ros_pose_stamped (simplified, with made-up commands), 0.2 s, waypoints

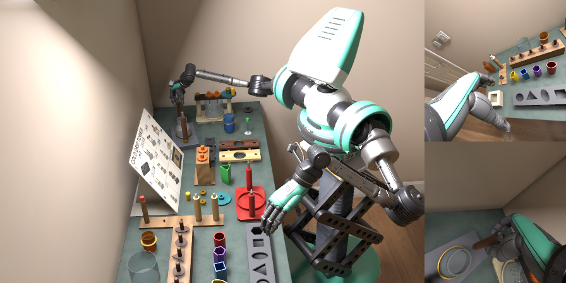R 397 -717 163, -1 1 -100, 32 -95 -1, 26, tips 15 26 125, 24 67 125, 6 67 125, -10 42 56, -22 42 51. L 471 371 309, 0 0 -100, -100 0 0, 96, tips 15 12 123, 21 -106 124, 4 -106 125, -12 -107 122, -28 -104 102. Base. Camera 991 1209 1226, -31 -78 -54, -91 41 -8
right_pose: {position: {x: 0.3973, y: -0.7171, z: 0.1635}, orientation: {x: -0.987, y: -0.161, z: 0.005, w: 0.006}}
right_gripper: {position: 0.0263}
right_thumb: {thumb_x: 0.0154, thumb_y: 0.0260, thumb_z: 0.1246}
right_index: {index_x: 0.0239, index_y: 0.0674, index_z: 0.1252}
right_middle: {middle_x: 0.0056, middle_y: 0.0673, middle_z: 0.1253}
right_ring: {ring_x: -0.0095, ring_y: 0.0417, ring_z: 0.0563}
right_little: {little_x: -0.0219, little_y: 0.0416, little_z: 0.0510}
left_pose: {position: {x: 0.4707, y: 0.3707, z: 0.3091}, orientation: {x: 0.707, y: -0.707, z: 0.000, w: 0.000}}
left_gripper: {position: 0.0960}
left_thumb: {thumb_x: 0.0151, thumb_y: 0.0121, thumb_z: 0.1231}
left_index: {index_x: 0.0211, index_y: -0.1057, index_z: 0.1242}
left_middle: {middle_x: 0.0040, middle_y: -0.1062, middle_z: 0.1253}
left_ring: {ring_x: -0.0125, ring_y: -0.1069, ring_z: 0.1215}
left_little: {little_x: -0.0281, little_y: -0.1044, little_z: 0.1022}
base: {forward: 0.0000, left: 0.0000, turn_left: 0.000}

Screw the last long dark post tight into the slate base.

right_pose: {position: {x: 0.3970, y: -0.7182, z: 0.1633}, orientation: {x: -0.926, y: -0.378, z: 0.006, w: 0.004}}
right_gripper: {position: 0.0279}
right_thumb: {thumb_x: 0.0155, thumb_y: 0.0256, thumb_z: 0.1246}
right_index: {index_x: 0.0239, index_y: 0.0677, index_z: 0.1252}
right_middle: {middle_x: 0.0055, middle_y: 0.0675, middle_z: 0.1253}
right_ring: {ring_x: -0.0095, ring_y: 0.0402, ring_z: 0.0608}
right_little: {little_x: -0.0214, little_y: 0.0400, little_z: 0.0540}
left_pose: {position: {x: 0.4709, y: 0.3709, z: 0.3088}, orientation: {x: 0.707, y: -0.707, z: 0.000, w: 0.000}}
base: {forward: 0.0001, left: -0.0002, turn_left: 0.000}
